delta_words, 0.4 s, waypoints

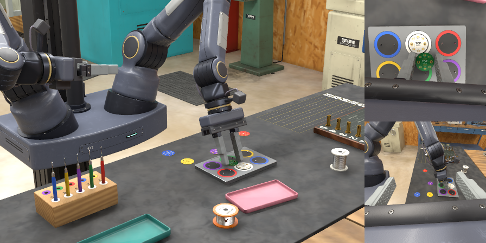R -194 364 1251, 74 19 64, 67 -14 -73, 110. L 121 630 1333, 23 90 -37, -84 0 -54, 34. Camera 657, 0 37 93, 100 1 0

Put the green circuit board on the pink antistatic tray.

R right 0 L right 4 up 22 near 18 cw 1 close 16
